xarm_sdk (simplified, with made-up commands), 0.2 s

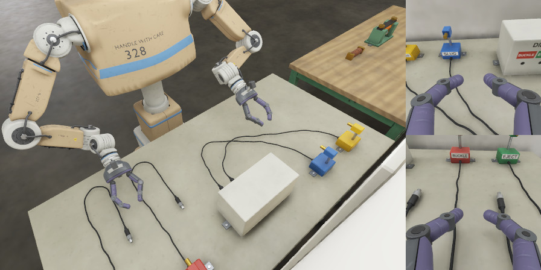R 410 -324 51, 91 -5 -42, -6 -100 0, 28, tips 0 -22 146, 0 22 146. L 480 224 138, 91 0 -42, 0 -100 0, 27, tips 0 22 146, 0 -22 147. Base. Camera 847 -330 775, -54 38 -75, 61 79 -4
right.set_servo_cartesian([410.0, -323.5, 50.6, -179.5, -65.1, -3.9])
right.set_gripper_position(188)
right.move_thumb(0.0, -22.5, 146.3)
right.move_index(0.0, 22.0, 146.5)
left.set_servo_cartesian([479.8, 223.8, 138.4, -179.8, -65.0, -0.2])
left.set_gripper_position(185)
left.move_thumb(0.0, 22.5, 146.1)
left.move_index(0.0, -21.6, 146.8)
base.move(0.0, 0.0, 0.0)

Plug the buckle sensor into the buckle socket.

right.set_servo_cartesian([409.9, -324.1, 50.7, -179.4, -65.1, -3.9])
right.set_gripper_position(190)
right.move_thumb(0.0, -22.8, 146.4)
right.move_index(0.0, 21.5, 147.0)
left.set_servo_cartesian([480.2, 223.7, 138.4, -179.8, -65.0, -0.2])
left.move_index(0.0, -21.5, 146.8)
base.move(0.1, 53.1, 0.1)
